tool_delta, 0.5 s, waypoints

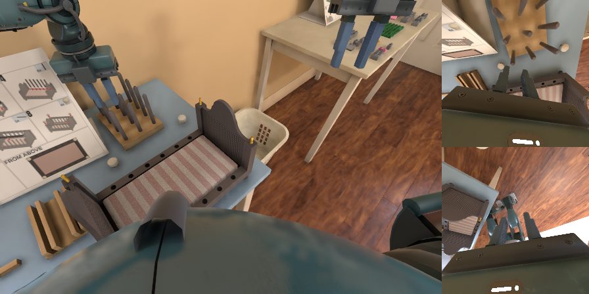R 240 203 365, -1 97 -25, 100 0 -4, 35. L -281 327 401, 1 100 0, 97 0 26, 26. Base. Head -12 52. Camera 503, 0 79 61, 100 0 0

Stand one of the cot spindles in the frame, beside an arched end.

R500500500500500500500 L505493561501501501500 B500500500
